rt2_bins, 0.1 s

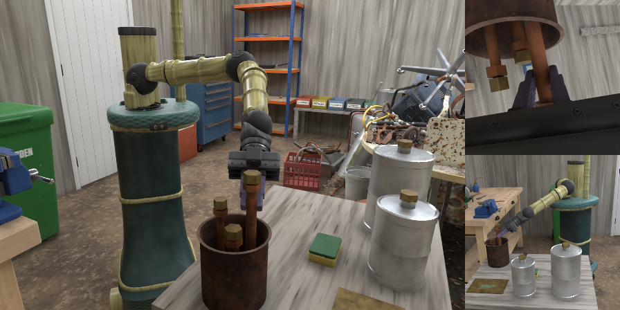R 758 178 208, 78 -33 -53, 39 92 0, 21. Camera 1297 -23 500, -91 27 -31, 29 96 0

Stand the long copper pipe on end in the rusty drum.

0 128 128 127 128 128 128 153
